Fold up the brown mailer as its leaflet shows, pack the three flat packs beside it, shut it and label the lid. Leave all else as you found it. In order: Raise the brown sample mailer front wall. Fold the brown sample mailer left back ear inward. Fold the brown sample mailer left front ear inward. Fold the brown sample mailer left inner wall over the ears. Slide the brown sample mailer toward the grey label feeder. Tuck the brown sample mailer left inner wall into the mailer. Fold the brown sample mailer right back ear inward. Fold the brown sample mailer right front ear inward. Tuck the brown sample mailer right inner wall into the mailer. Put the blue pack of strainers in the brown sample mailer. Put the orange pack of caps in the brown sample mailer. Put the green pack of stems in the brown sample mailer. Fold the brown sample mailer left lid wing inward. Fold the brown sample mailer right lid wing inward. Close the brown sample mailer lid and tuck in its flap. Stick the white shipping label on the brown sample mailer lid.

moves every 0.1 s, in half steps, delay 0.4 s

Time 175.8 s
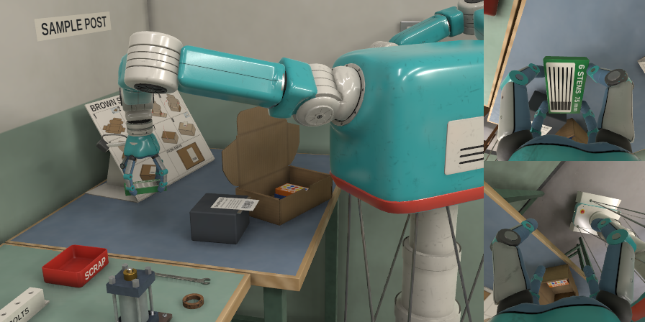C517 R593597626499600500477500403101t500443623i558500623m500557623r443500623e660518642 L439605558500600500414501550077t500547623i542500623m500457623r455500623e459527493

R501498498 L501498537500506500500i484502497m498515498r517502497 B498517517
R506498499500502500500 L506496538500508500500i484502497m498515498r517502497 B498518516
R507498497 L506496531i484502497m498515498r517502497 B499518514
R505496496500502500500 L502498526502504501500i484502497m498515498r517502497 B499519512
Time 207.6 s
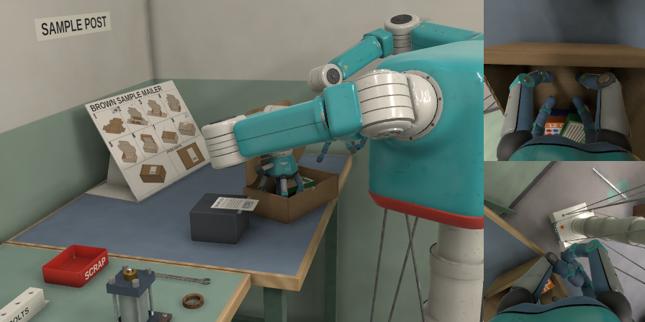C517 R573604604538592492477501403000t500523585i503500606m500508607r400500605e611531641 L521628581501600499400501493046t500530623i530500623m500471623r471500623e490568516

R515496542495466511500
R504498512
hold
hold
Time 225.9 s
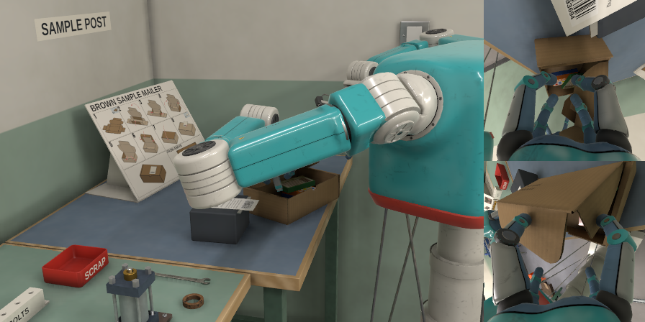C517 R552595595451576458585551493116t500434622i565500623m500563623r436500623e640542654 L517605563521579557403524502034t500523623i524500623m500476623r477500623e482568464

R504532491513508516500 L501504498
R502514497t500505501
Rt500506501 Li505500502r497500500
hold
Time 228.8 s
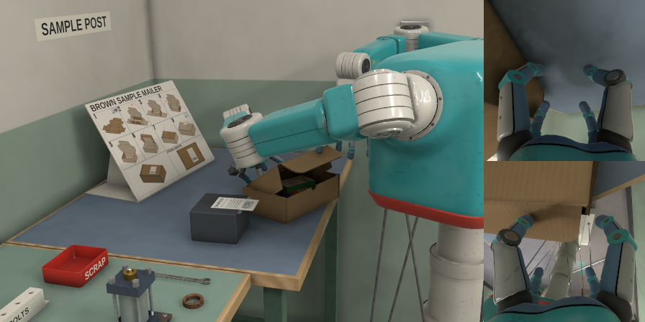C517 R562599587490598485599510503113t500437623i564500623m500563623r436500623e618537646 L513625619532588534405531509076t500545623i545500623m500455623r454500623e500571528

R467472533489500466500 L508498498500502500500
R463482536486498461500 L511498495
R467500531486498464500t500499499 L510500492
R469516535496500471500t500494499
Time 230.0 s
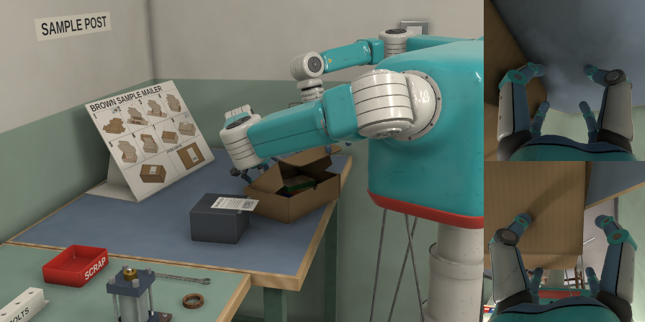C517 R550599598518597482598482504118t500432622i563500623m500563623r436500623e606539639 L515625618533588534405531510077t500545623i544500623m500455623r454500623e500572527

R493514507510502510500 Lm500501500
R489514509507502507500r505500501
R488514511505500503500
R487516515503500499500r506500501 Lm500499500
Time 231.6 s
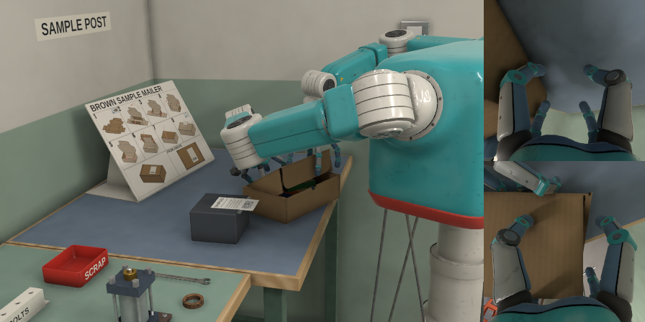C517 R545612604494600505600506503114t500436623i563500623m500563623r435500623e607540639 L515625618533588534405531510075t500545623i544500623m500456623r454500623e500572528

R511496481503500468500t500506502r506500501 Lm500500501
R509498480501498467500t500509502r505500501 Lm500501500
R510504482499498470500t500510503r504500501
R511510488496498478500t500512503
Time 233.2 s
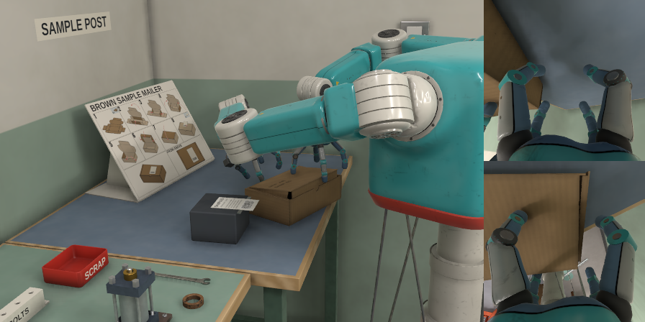C517 R548613599510599510600490500121t500429621i563500623m500563623r435500623e600539634 L509616616532589534405530510076t500545623i544500623m500455623r454500623e496567525

R504424498514500519500t500482499
R501458496509500508500t500488498r496500499
R501486498
hold
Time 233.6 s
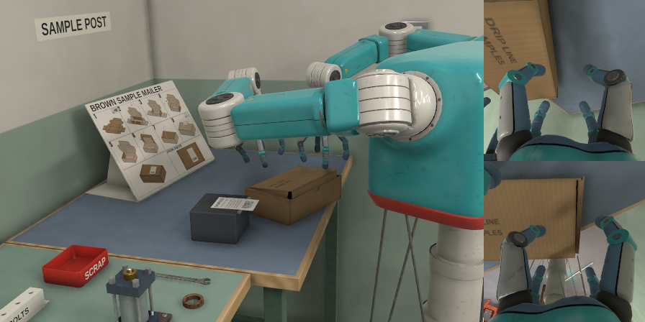C517 R549603599497600506600503502095t500455625i563500623m500563623r443500624e607534639 L512602601519596520402519501076t500545623i545500623m500455623r454500623e489557519

Rr499500500 L503496499
R509504487499500494500
R531528455496500481500
R547550431495500468500
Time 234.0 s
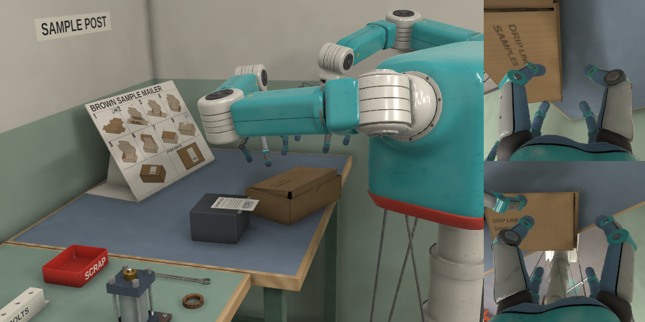C517 R549593599487598512599512503113t500437623i563500623m500563623r437500623e610527640 L513602599517597517401517499076t500545623i545500623m500455623r454500623e489556519

R544560433501500460500
R528558452503500463500
R514546476502500479500
R507530493500500493500
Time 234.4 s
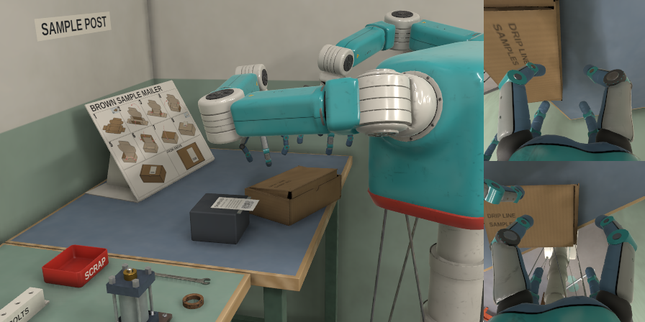C517 R552596595494599511600506502114t500436623i563500623m500563623r436500623e607528638 L513602599517597517401517499076t500545623i545500623m500455623r454500623e489556519

R504522498
R501522498
R500520500
R500514500
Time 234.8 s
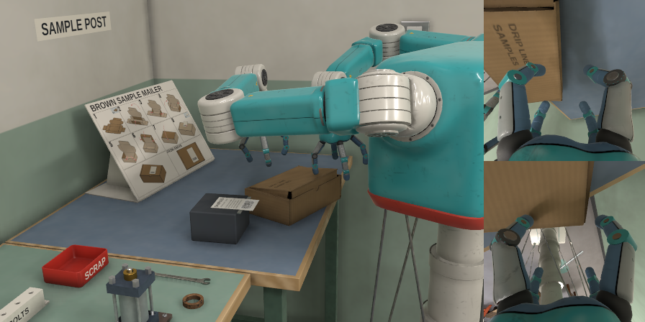C517 R559608585518598512598482502114t500436623i563500623m500563623r436500623e597536630 L513602599517597517401517499076t500545623i545500623m500455623r454500623e489556519

R501510498
R503508499
R503508499
R503508499
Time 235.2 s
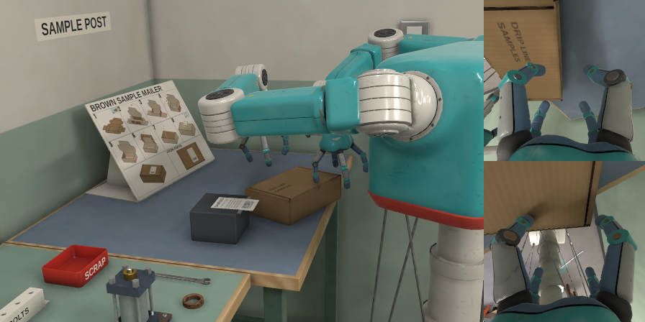C517 R559612585518598511598482502114t500436623i563500623m500563623r436500623e597539630 L513602599517597517401517499076t500545623i545500623m500455623r454500623e489556519

R503508499t500499501
hold
hold
R503496499t500505500i494500500m500495500r506500500 L504496473497516512500t500494500i494500500m500506500r506500500
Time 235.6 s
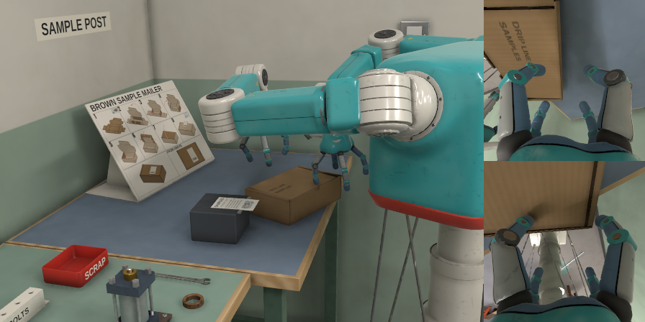C517 R559614585517598512599483502113t500437623i563500623m500563623r436500623e597539630 L513602599517597517401517499076t500545623i545500623m500455623r454500623e489556519

R503484499501500496500t500511500i488500500m500489500r512500500 L507496444495534525500t500488500i488500500m500512500r512500500
R502466501498500503500i488500500m500489500 L509496434493540532500t500488500i488500500m500512500r512500500
R501452506497504512500t500508500i488500500m500489500r512500500 L510496432491540530500t500488500i488500500m500512500r512500500
R494452530493528517500t500505500i488500500m500489500r512500500 L509494434491540530500t500494500i495500500m500505500r506500500
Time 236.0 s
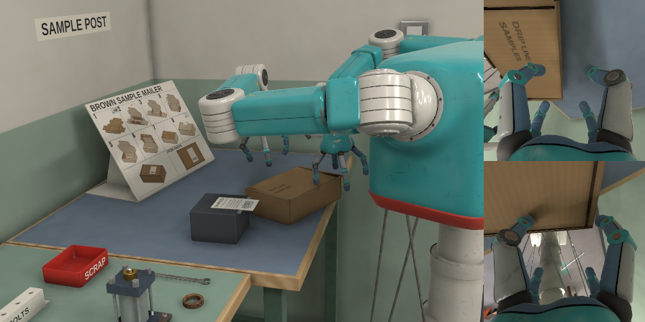C517 R559614585516598512599484502113t500437623i563500623m500563623r436500623e597539630 L513602599517597517401517499076t500545623i545500623m500455623r454500623e489556519

R485458553486552520500t500504500i488500500m500489500r512500500 L508496435491540530500t500495500i495500500m500505500r504500500
R481468560485564519500t500505500i488500500m500488500r512500500 L508498435491540530500t500499500i499500500m500501500r501500500
R480478554484568516500t500507500i488500500m500488500r512500500 L509496434491540530500t500493498i491500497m500510497r508500498
R474488545485570511500t500508500i488500500m500488500r512500500e535504524 L509496434491538530500t500499500i498500500m500502500r503500500
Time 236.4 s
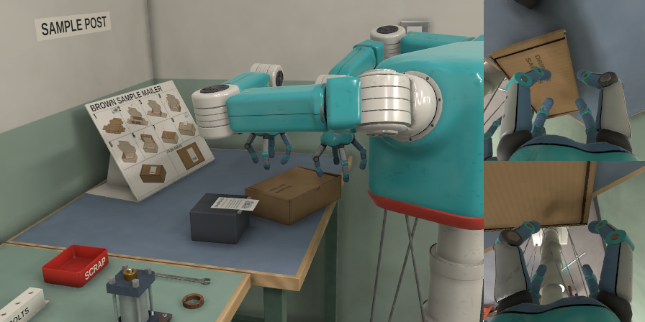C517 R559608585512599510599487501092t500448623i552500623m500553623r448500623e599536633 L514602586500599510404497526053t500532623i533500623m500466623r466500623e485552514

R470498540484570506500t500509500i488500500m500488500r512500500e520508514 L509498434490538532500t500495498i493500498m500507498r506500498
R469506535484568501500t500512500i489500500m500487500r512500500e513510509 L509500434490538532500t500503501i502500501m500498501r499500501
R469510532484568501500t500512500i495500500m500494500r506500500e508518506 L509502434492536533500e503478499
R467510531486570500500t500513500i495500500m500494500r505500500 L512508436496532538500t500503501e508464520
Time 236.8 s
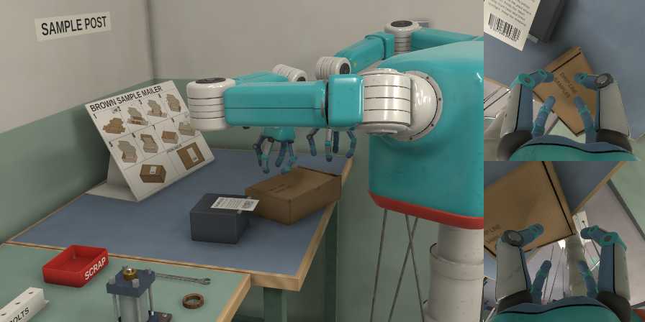C517 R555601597500600497591499459073t500453624i538500623m500540623r461500623e611534642 L515601572479598508419479554043t500528623i529500623m500471623r470500623e483547509

R468510529486568500500t500504499i493500498m500493498r507500498e501512503 L515514440498526542500e518462541
R476510525487556501500t500513494i478500490m500477490r522500490e505514503 L513518453500516536500e526482554
R479506520492544502500t500503499i497500499m500496499r504500499 L510518471504506529500e531496560
R481506516492540502500t500513496i487500494m500487494r513500494 L516522477506504526500e559458591
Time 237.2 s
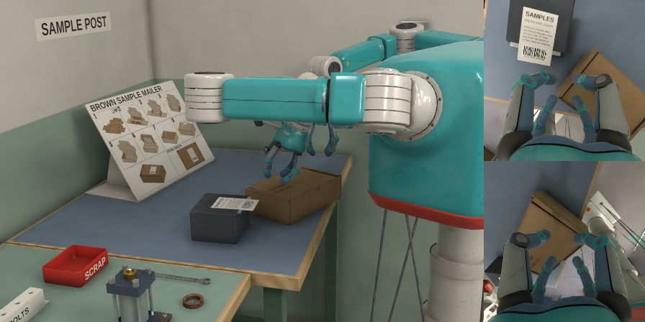C517 R548603605493599487558493419047t500466624i526500623m500527624r474500623e615537645 L516602557459590510445466576039t500527623i526500622m500474622r473500622e482543507

R488504511493530500500t500497503i511500505m500511505r489500505 L503526478506504531500e587438610
R495498507497514501500t500498502 L484536481507500536500e588474602
Rm500511504 L479536485507498529500e560518565
L487516491e525512527
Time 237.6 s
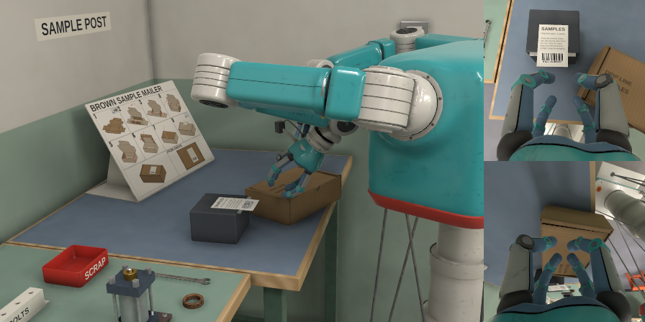C517 R541605610486598483518486403022t500478620i513500618m500513619r487500618e616540645 L518605547437576518467453582042t500528623i527500623m500473623r472500623e487538518

hold
Rr499500500 L503498499500500500500
R503498499 L501498498
hold
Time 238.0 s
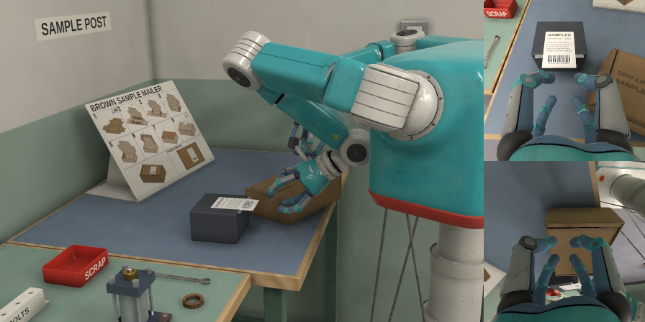C517 R540606612484597482504482402031t500477623i521500623m500521623r479500623e616541645 L516612544422558522480443579042t500528623i527500623m500473623r472500623e504532538

L487502498t500495500i496500500m500504500r504500500e499492497
L462510498e489480488
L447512503500498500500t500495500m500504500r505500500
L446510509t500495500i496500500m500504500r505500500
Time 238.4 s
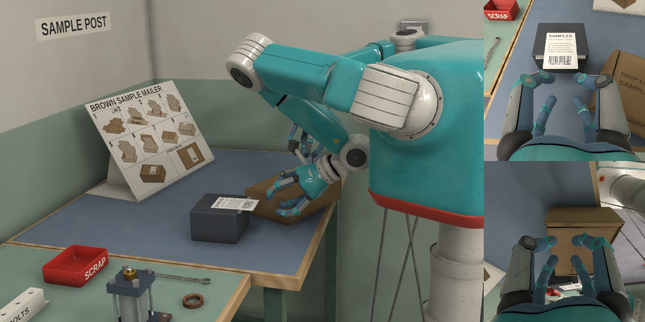C517 R540606612484597482505483402034t500476623i523500623m500524623r477500623e616541645 L515613543421557523481442579042t500528623i527500623m500473623r472500623e504533539

L457506509t500495500i496500500m500504500r505500500
L474502506t500495500i496500500m500504500r505500500
Lt500495500i496500500m500505500r505500500
L498498499t500495500i496500500m500505500r505500500
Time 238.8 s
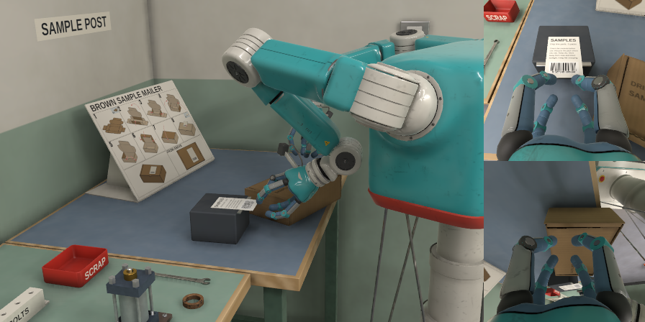C517 R540606612484597482505483402034t500476623i523500623m500524623r477500623e616541645 L508615544421557522480442579034t500523623i524500623m500476623r476500623e502530536

Lt500495500i496500500m500505500r505500500
Lt500500499i496500500m500505500r505500500
L501498498t500501499i495500500m500505500r505500500
Li501500500m500505500r505500500
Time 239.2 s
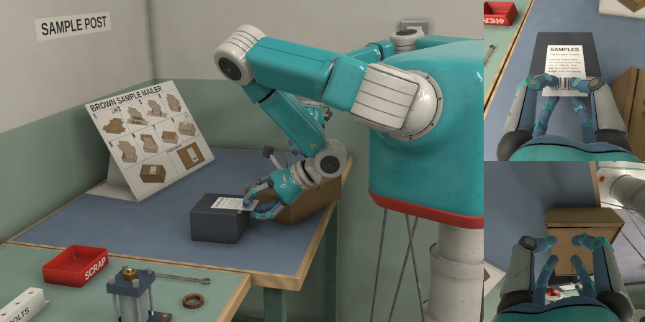C517 R540606612484597482505483402034t500476623i523500623m500524623r477500623e616541645 L502616545421557522480442579024t500517623i520500623m500480623r481500623e499528532

Li501500500m500505500r505500500
Lm500505500r505500500
Lm500505500r506500500
Lm500505500r506500500
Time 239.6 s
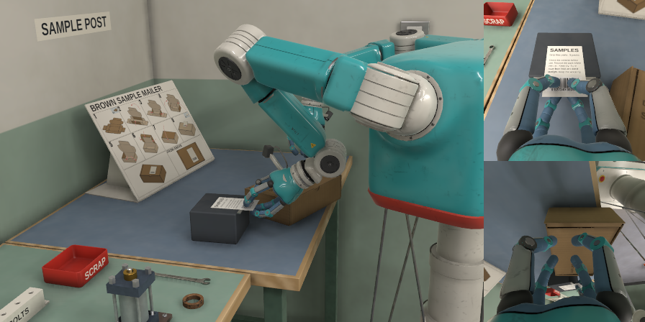C517 R540606612484597482505483402034t500476623i523500623m500524623r477500623e616541645 L501616545421557522480442579017t500516623i517500623m500485623r486500623e499528532

Lm500506500r506500500
Li499500500m500504499r503500499
L501494498t500496498i492500497m500508495r508500495
L501488498t500495498i491500496m500509494r510500493
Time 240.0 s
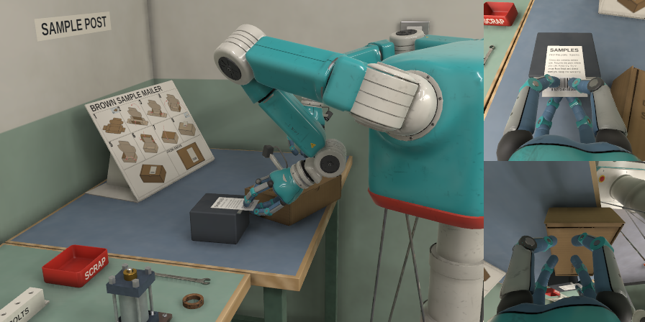C517 R540606612484597482505483402034t500476623i523500623m500524623r477500623e616541645 L501616545421557522480442579014t500517623i518500623m500490623r491500624e499528532

L500478500t500495498i491500496m500509494
L500470500t500496498i492500496m500510493r511500493
L501462498t500496498i493500497m500512493r513500492e504462491
L501456498t500496498i493500496m500513492r514500491
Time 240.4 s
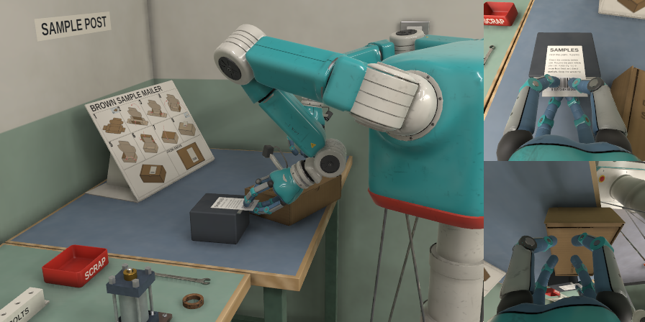C517 R540606612484597482505483402034t500476623i523500623m500524623r477500623e616541645 L502616545421557522480442579011t500517623i518500623m500492625r493500625e499527532

L501452498t500497499i496500499m500512494r512500493
L506450499
L523454513500504500500
L549460546500508500500m500512493e538470526
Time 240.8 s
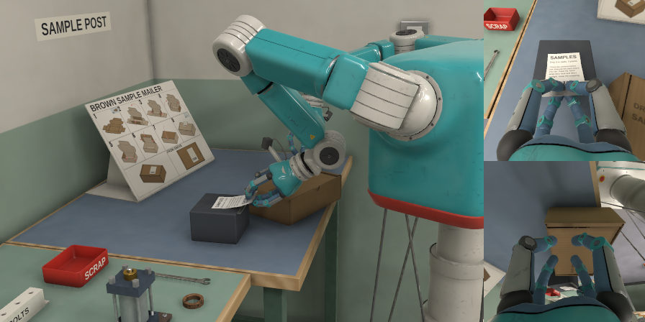C517 R540606612484597482505483402034t500476623i523500623m500524623r477500623e616541645 L501610545421558522480442579005t500511620i510500620m500493623r495500623e499522530

L569470569500516500500i497500498e556482546
L574484580500522500500e552496548
L571496580500526500500e547506544
L570498582502528501500e547506542
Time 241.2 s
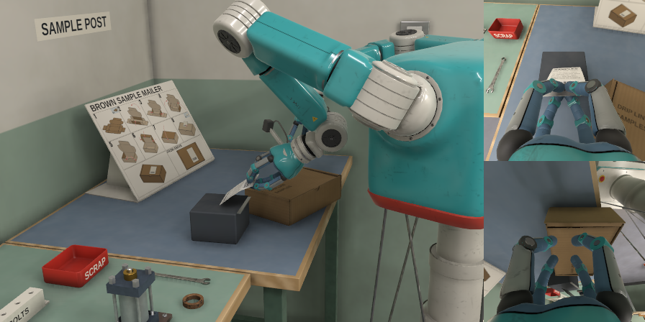C517 R540606612484597482505483402034t500476623i523500623m500524623r477500623e616541645 L503600546422558523481442579003t500510620i509500620m500493623r495500623e500513527

L570496582502530501500e548504536
L573496581500530500500e546502532
L567506575500528500500e542512531
L560522568500524500500e541526533
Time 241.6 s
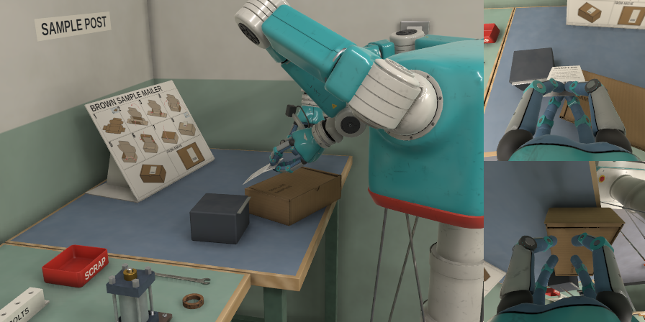C517 R540606612484597482505483402034t500476623i523500623m500524623r477500623e616541645 L518597563426558534493442581003t500510620i509500620m500494623r495500623e511510537

L542526548501518498500
L520512521
hold
L501496498i497501498
